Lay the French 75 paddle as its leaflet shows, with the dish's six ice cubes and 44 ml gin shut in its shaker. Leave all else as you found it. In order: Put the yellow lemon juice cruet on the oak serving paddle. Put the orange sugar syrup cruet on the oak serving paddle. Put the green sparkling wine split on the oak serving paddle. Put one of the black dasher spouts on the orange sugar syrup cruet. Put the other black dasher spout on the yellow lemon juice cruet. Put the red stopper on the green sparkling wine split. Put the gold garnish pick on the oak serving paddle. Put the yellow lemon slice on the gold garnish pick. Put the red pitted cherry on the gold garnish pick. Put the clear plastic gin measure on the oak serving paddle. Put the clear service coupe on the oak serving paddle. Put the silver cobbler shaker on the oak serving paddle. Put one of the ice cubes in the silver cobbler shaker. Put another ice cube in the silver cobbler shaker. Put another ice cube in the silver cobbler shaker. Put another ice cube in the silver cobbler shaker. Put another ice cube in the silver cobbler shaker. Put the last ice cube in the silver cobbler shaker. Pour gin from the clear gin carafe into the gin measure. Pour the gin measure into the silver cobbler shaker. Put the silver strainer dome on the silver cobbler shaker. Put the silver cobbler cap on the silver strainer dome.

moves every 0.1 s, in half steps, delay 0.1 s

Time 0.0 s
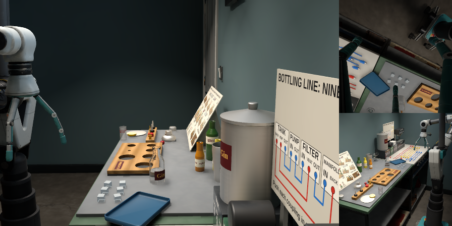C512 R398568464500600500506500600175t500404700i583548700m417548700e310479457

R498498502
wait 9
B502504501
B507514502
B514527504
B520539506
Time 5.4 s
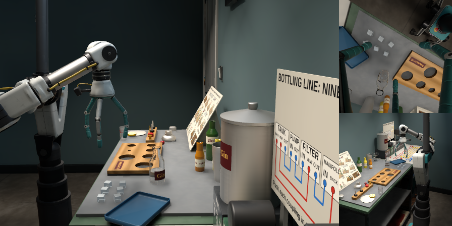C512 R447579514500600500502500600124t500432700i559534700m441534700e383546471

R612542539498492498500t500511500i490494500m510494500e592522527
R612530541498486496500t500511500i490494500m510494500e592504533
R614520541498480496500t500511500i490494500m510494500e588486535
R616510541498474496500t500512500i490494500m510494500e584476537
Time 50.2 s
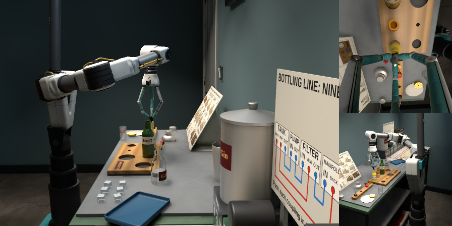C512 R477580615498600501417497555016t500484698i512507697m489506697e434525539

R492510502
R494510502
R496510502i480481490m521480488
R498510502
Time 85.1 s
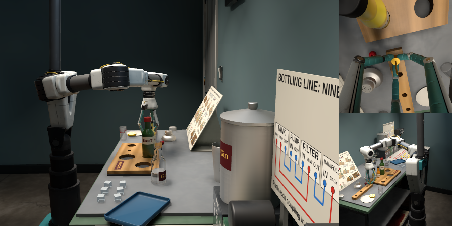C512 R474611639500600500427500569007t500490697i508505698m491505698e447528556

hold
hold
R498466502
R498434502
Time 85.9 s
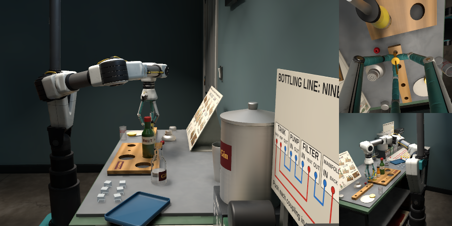C512 R474595639500600500428500569007t500490697i509504698m492505698e445519556

R494388494
R488400480500498500500
R470434448500496500500
R457472416500492502500
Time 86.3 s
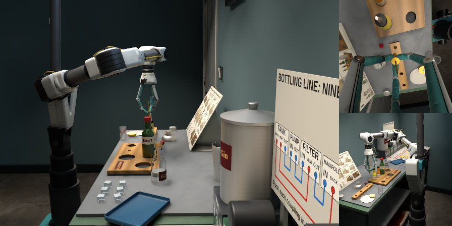C512 R473576637500600500427500568007t500490697i509504698m492505698e440511553

R447504394502490502500
R445522390502488504500
R449546400502488504500
R453568410500488504500e431550418
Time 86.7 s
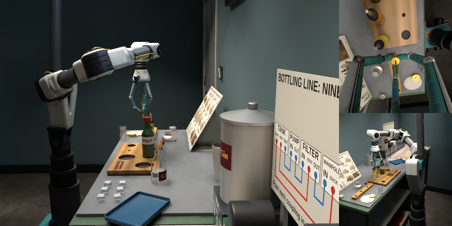C512 R464577619499600502423498564007t500490697i509504698m492505698e428517535

R456580418500490504500e428550424
R456582420500490504500
R458580424500490502500
R464578434500490502500
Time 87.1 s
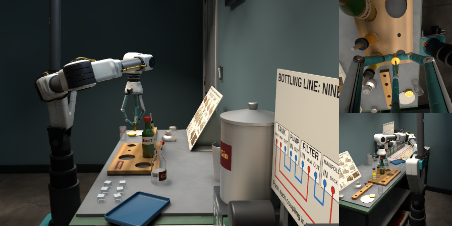C512 R456591603497600502419496558007t500490697i509504698m492505698e415526523

R476570456
R488562480t500510497i483492493
R494540498
hold
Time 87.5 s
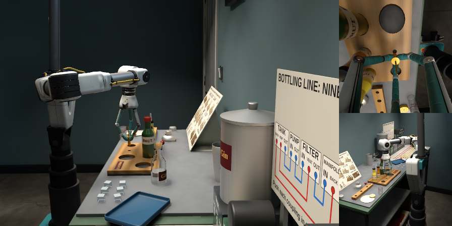C512 R452604595496600502417495555007t500489698i508505698m492505698e410532518

R498502504
hold
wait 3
R498500500
R498506500
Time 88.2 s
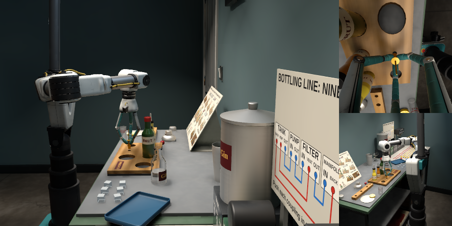C512 R452605596496600502417495556007t500489698i508504698m492505698e410533518

R498508500
R498510502
R498510502
R498510502
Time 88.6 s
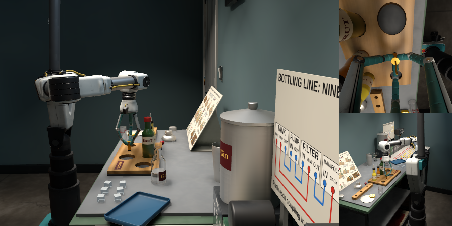C512 R452607595496600502417495556007t500489698i508504698m492505698e410533518

R498510502
R498510502
R498510502
R498508502
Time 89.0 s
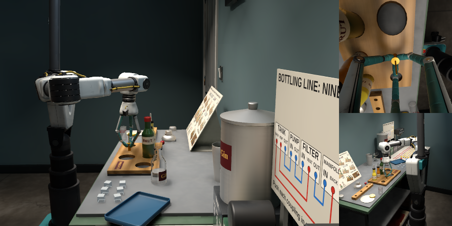C512 R452609595496600502417495556007t500489698i508504698m492505698e410534518

hold
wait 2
Rt500508497i487493494m513493494
Rt500503499i496498498m504498498
Rt500499500i501500500m499500500
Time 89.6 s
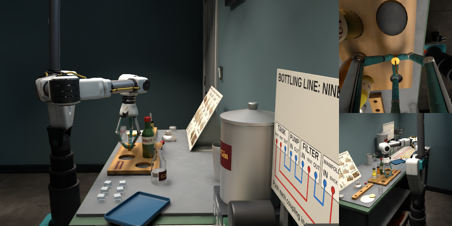C512 R452610595496600502417495556007t500489698i508504698m491505698e410535518

Rt500499500i501501500m499501500
Rt500498500i501501500m499501500
Rt500498500i502501500m498501500
Rt500494500i506503500m495503500
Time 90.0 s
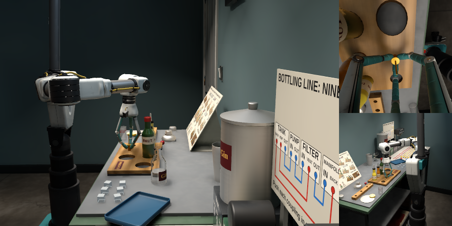C512 R452610595496600502417495556012t500487698i510506698m489506698e410535518

Rt500493501i507504501m493504501
Rt500494501i506504501m494504501
Ri504503501m496502501
R498494504t500498501
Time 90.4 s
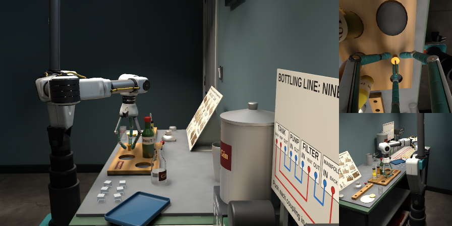C512 R452610595496600502417495556028t500479699i518510699m482510699e410535518

R498472504
R498444502
R498420502e492472498
R496412502e492468500
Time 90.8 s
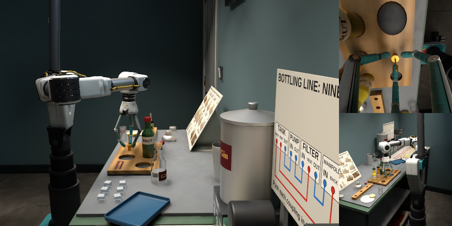C512 R452604595496600502417495556031t500478700i519511699m481511699e410532518

R498418504
R498430502
R496458502
hold
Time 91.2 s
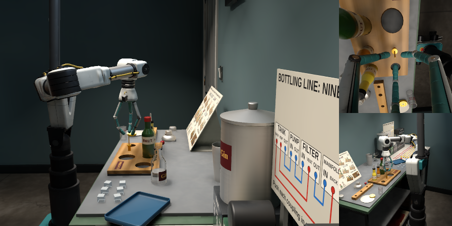C512 R452591595496600502417496556031t500478700i519511699m481511699e409527519

hold
hold
R496480518
R496466540t500497500i502501500m497502500
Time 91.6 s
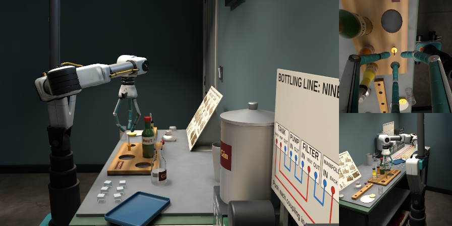C512 R452589596496600502417495556031t500478700i519511699m481511699e410527519

R494470576t500492500i507504500m492505500
R491490606498500498500t500487500i512507500m488507500e572470554
R487504626t500486500i513507500m488507500e586470573
R487508632e587472583
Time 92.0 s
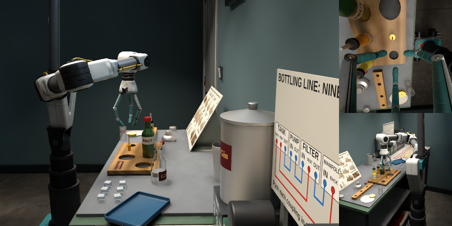C512 R451586612497600501417497556058t500464700i530518699m470518699e423521529

R485508632500500498500e583476587
R487508630e579480594
R485508630500500498500e575480602
R485510632500500498500e571484610
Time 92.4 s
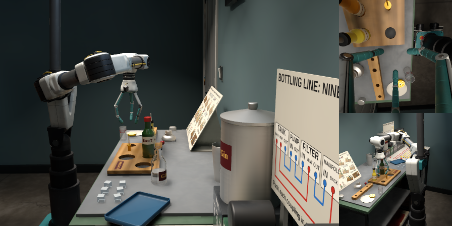C512 R449588635497600500417498556066t500460700i534519699m466519699e439516548

R487510632e563484616
R487510632500500496500
R487510630
R485512628
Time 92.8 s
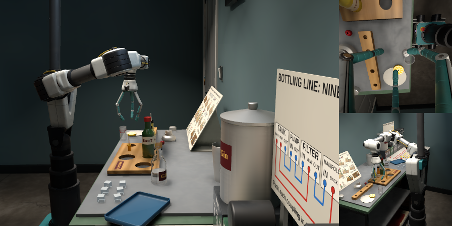C512 R447590658499600499417499556066t500460700i534519699m466519699e450513571

R487522616
R489536598502500498500
R492554568
R494564540
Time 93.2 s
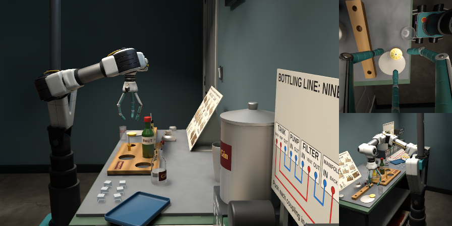C512 R446596677500600499417500556066t500460700i534519699m466520699e455515589

R496566520
R498562508
R498542502
hold
